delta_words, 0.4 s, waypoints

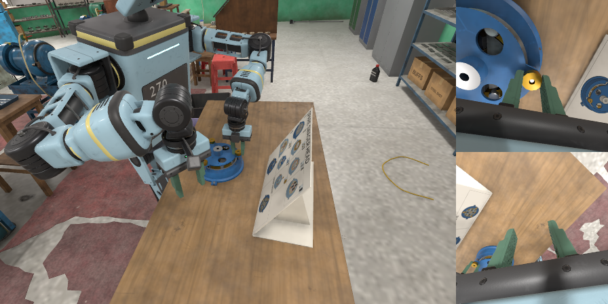R -117 430 427, 0 100 0, -78 0 -63, 50. L 2 660 841, 1 100 0, 97 0 -23, 27. Base. Camera 745, -4 62 79, 100 6 0

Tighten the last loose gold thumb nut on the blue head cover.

R right 0 L near 1 ccw 49 tipright 1 open 11 B500500500
